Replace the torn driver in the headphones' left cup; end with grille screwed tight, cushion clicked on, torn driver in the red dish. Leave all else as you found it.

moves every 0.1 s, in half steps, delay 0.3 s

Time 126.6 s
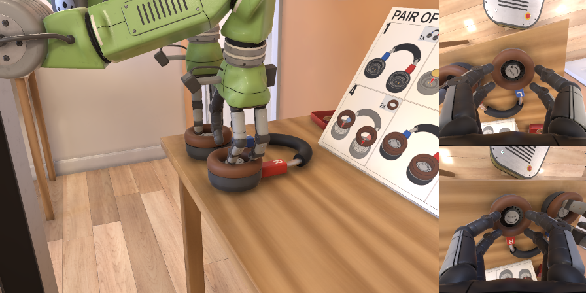C522 R505562402492597523464476590039t518473647i518528647m482528647r482472647e435514380 L492561435500600500491500600065t519543647i518463647m482463647r482537647e426508474

Lt500495500
Rr500498500 Li500505499m500506499r500494499
Lt500492498i500514497m500514497r500486497
L500504500t500499500i500499500m500499500r500501500
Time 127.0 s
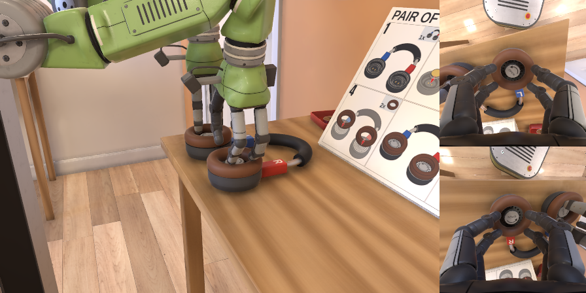C522 R505562402492597523464476590039t518473647i518528647m482528647r482472647e435514380 L492561435500600500491500600056t519537647i518465647m482465647r482535647e426508474

L500510500i500496501m500495501r500505501
L500512500i500493501
L500512500
hold
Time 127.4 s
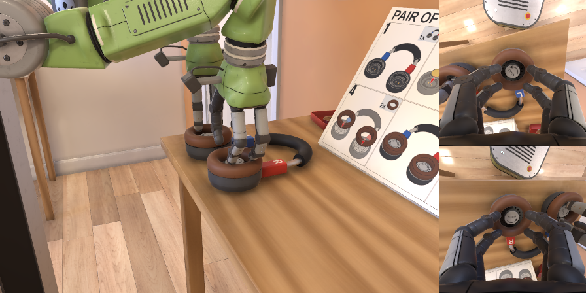C522 R505562402491597523464476590039t518473647i518528647m482528647r482472647e435513380 L492562435500600500491500600048t519533646i518469646m482469646r482531646e426508474

L500506500m500498500
hold
Li500498501r500501500
Lm500497500
L500512500
L500518500r500502501
Rt501493501 L500524502i500497501m500500501r500501501
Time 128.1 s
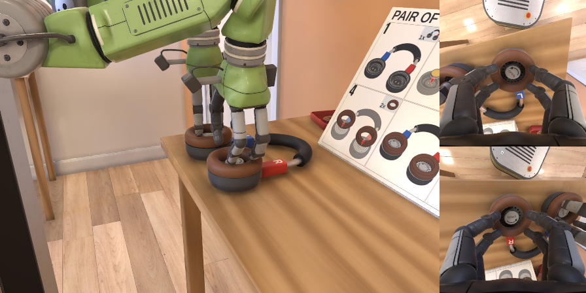C522 R505562402491597523464476590040t518473647i518528647m482528647r482472647e435513380 L492563435500600499491501600051t519534647i518467646m482467646r482533646e426509474

Rt501494501 L500530502i500496501m500501500
Lm500501500
Li500495502
Rr500500501 Lm500502500r500500502
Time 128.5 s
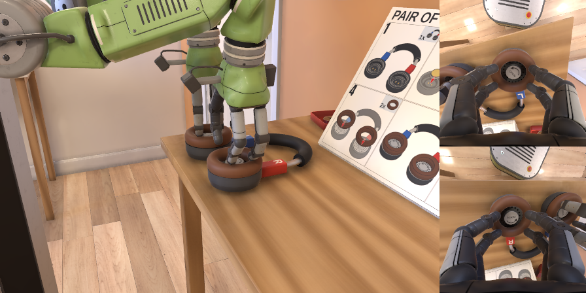C522 R505562402491597523463476590040t518472647i518528647m482528647r482471647e435513380 L492563435501600499491501600050t519534647i518468646m482465646r482535646e426509474

Li500494502
R498512500t501495502 L500526504i500494503
R498498500r500501500 L500514504i500493503
R498480500t501492501i500503500m500503500r500497500 L500500502t500503500i500489503m500499500r500503502
R500460498496500500500t501487500i500509500m500509500r500492500 L500482502t500509500i500482502m500492501r500511502
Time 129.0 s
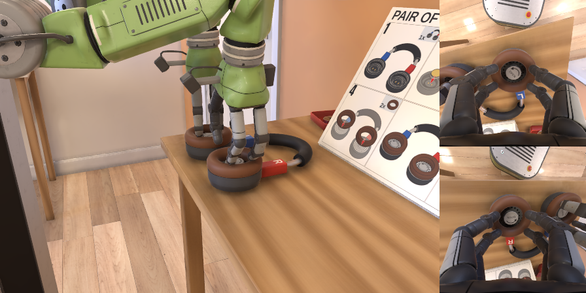C522 R505562402492597523463476590041t518472646i518528647m482528647r482471647e435514380 L492564435501600499491501600051t519534647i518468645m482465646r482535646e427509474

R502442496488500495500t500489499i500514500m500514500r500486500 L500462502t500513500i500478499m500486500r500519500e502490498
R505430488479500491500t499489499i500517500m500517500r500484500e502480502 L500438504i500492498r500513499e506488496
R509426479471500488500e506492506 L503424510i500500499r500505499e512486493
R514446473473500490500 L515430523t500502500e519486491
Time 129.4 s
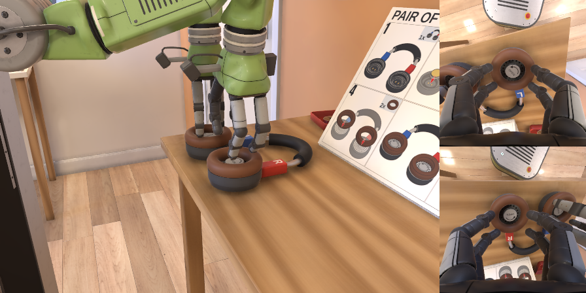C522 R505556402492597521463478590057t519461647i518533647m482533647r482466647e435511380 L492561435500600500491500600070t519540647i518455648m482461647r482540648e426508474

R518466473480500495500 L528440532i500503500r500498499e525486491
R511486483490500497500 L530460532e522488493
L523478525
R498498498 L511490515
